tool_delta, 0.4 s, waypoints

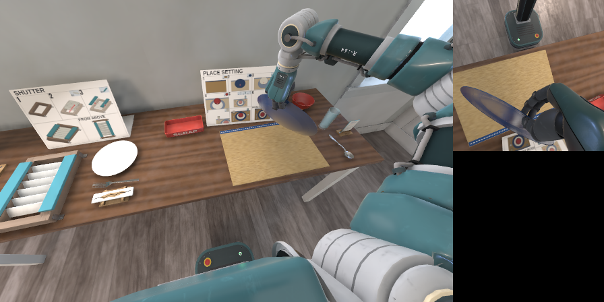R 216 347 476, 44 75 50, -50 66 -56, 1, tips 16 47 122, 24 62 124, 7 64 124, -10 43 56, -22 42 51. Base. Camera 669, 0 82 58, 100 0 0

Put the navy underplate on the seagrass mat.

R518506530502508509499t504529482i498488496m499487495r500499500l500500500 B500500500
